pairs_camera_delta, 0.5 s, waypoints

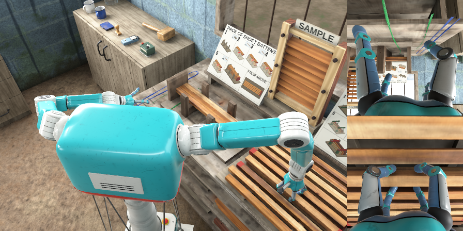R 502 332 1354, 6 70 72, 13 -72 69, 56, tips 0 -34 123, 34 0 123, 0 36 123, -35 0 123. L -183 -59 1707, 65 9 75, -75 20 63, 100, tips 0 57 123, 90 0 114, 0 -57 123, -90 0 114. Base. Camera 2093, -6 -70 -71

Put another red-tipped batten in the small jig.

R: position x=+0 y=+0 z=+0 grip=-25 thumb thumb_x=+0 thumb_y=+13 thumb_z=-4 index index_x=-19 index_y=+0 index_z=-5 middle middle_x=+0 middle_y=-18 middle_z=-5 ring ring_x=+18 ring_y=+0 ring_z=-6 | L: position x=+0 y=+0 z=+0 grip=-1 thumb thumb_x=+0 thumb_y=+0 thumb_z=+0 index index_x=+4 index_y=+0 index_z=-4 middle middle_x=+0 middle_y=+0 middle_z=+0 ring ring_x=-4 ring_y=+0 ring_z=-3 | base forward=+0 left=+0 turn_left=+0.0
